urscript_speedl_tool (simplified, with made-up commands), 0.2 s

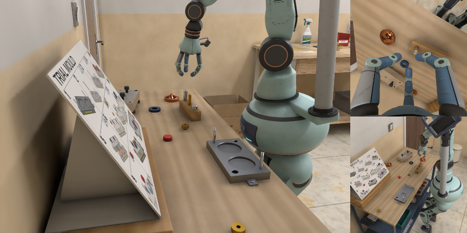R 50 263 1212, -11 98 18, 10 19 -98, 36, tips 0 -26 147, 22 13 147, -22 13 147. Base. Camera 428, 0 36 93, 100 0 0

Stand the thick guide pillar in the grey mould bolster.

speedl(in_tool([-0.015, 0.053, 0.083, -0.35, 0.07, 0.53]), a=5)
rq_move(190)
set_thumb([0.000, 0.000, 0.000])
set_index([0.000, 0.000, 0.000])
set_middle([0.000, 0.000, 0.000])
set_base([0.000, 0.000, 0.00])
